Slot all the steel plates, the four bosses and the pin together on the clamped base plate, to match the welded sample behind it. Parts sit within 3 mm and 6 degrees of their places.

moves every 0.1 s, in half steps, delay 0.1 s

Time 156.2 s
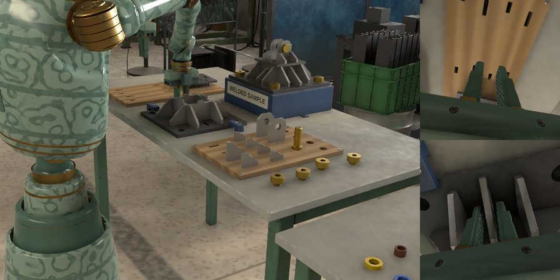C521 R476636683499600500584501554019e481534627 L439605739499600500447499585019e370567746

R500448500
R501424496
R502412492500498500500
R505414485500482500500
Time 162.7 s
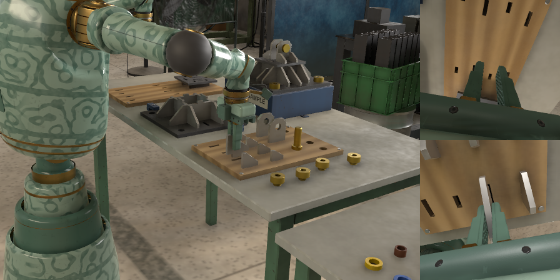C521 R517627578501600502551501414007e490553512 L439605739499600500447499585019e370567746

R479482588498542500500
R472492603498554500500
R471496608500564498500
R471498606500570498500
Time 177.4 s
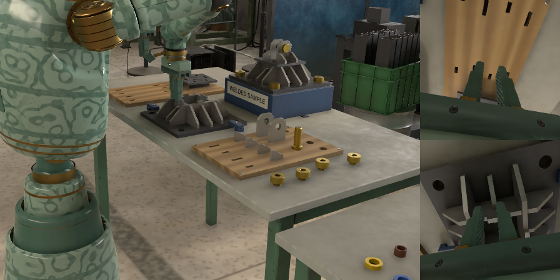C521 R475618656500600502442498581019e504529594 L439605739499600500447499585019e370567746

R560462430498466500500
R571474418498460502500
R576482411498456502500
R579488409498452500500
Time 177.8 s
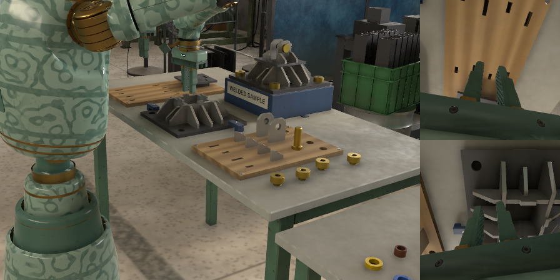C521 R488610641499600501423499564019e509529572 L439605739499600500447499585019e370567746

R579488409500450500500
R577488409498450500500
R577486409498450500500
R578486411498454500500
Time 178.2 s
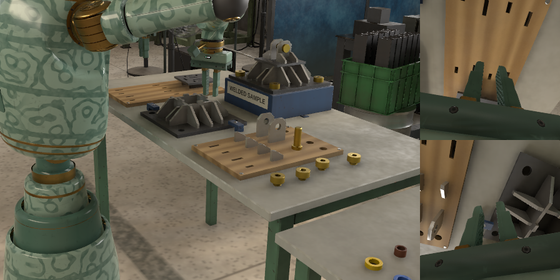C521 R505607622499600502405499532019e509534548 L439605739499600500447499585019e370567746

R579488409498456500500
R574488413498462500500
R568490422500470500500
R553492439500480500500
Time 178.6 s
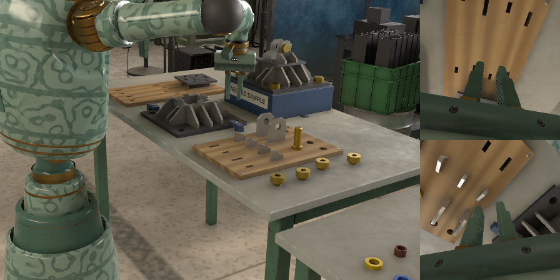C521 R521604604499600502400499503019e503539532 L439605739499600500447499585019e370567746

R537494458498488500500
R518498479
R505500493
hold
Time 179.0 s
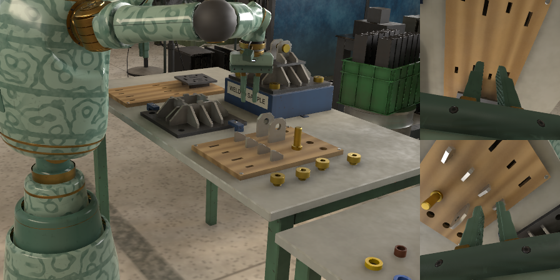C521 R527604597499600501400499495019e502541529 L439605739499600500447499585019e370567746

hold
B497501496
B488506484
B476512466
B464518450
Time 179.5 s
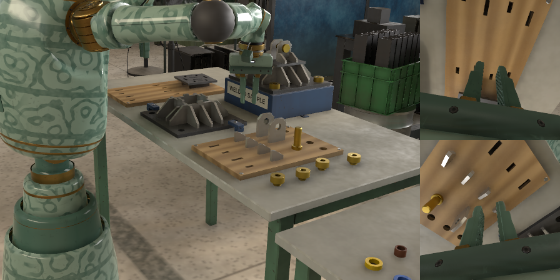C521 R524604593499600501400499499019e493541523 L440605737499600500450499586019e371567746

B456523439
B452525433
B451526432
B455524438
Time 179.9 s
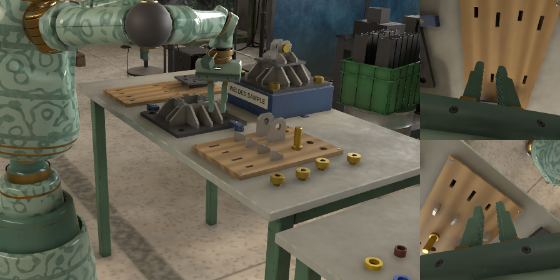C521 R497604567500600501401499517019e453541503 L441605724499600500466499594019e375567745

B462519448
B473513462
B485507479
hold
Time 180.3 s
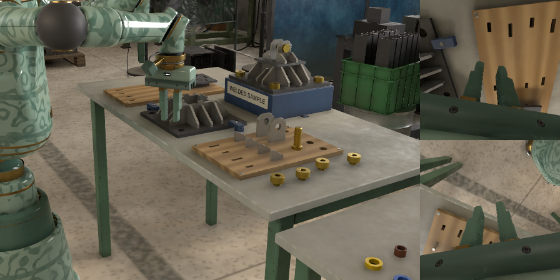C521 R474603551500600501405500530019e426541495 L440605715499600501479499598019e378567745

hold
hold
hold
L498500502498498500505
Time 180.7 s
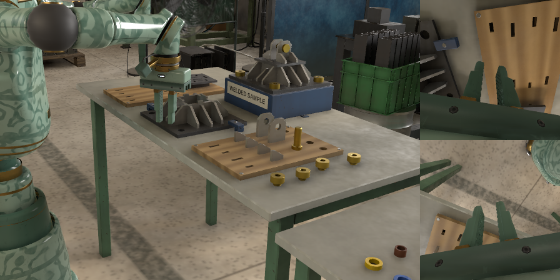C521 R474604551500600501405499530019e427541495 L440605715499600501480499598019e378567745

L506506513492488498500
L515514525485476495508
L522518533474460489500
L525520538466448485509
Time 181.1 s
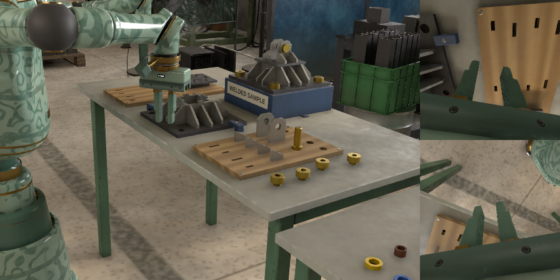C521 R474604551500600501405499530019e427541495 L442607718502600493468508594032e374569746

L527518540465442481500
L527518538466440475509
L527516538469440470500
L527512538472440468509
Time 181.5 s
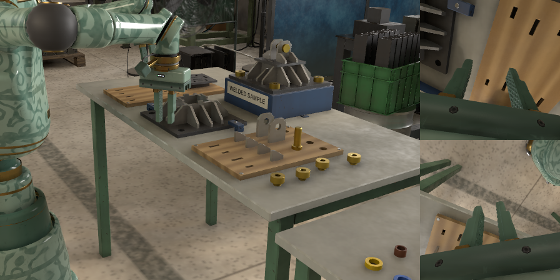C521 R474604551500600501405499530019e427541495 L448611726524593474436536568050e362571748

L529510540474440464500
L529510540479438461509
L528510544483438460500
L526508546488438459500
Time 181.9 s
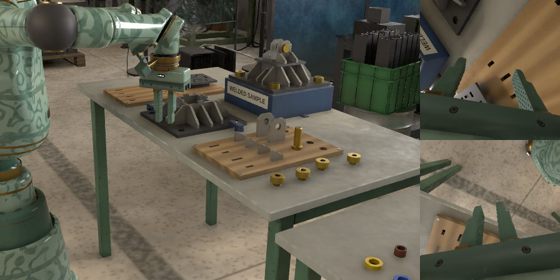C521 R474604551500600501405499530019e427541495 L454614735558579478427562529068e349567749

L524508545494442460500
L521508539495448460500e473532491
L523508541500448459500e476604469
L522510553504442458500e480668433
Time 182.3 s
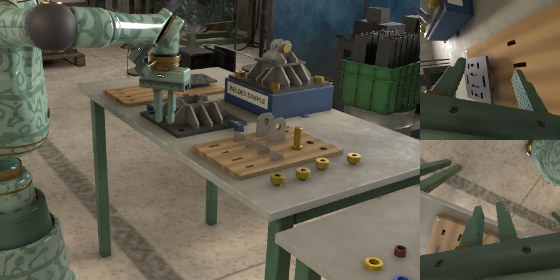C521 R474604551500600501405499530019e427541495 L459616744582558503442582499068e343574747

L518512563508440461500
L514520562511446465500
L514524543509460475500
L514524523507476485500
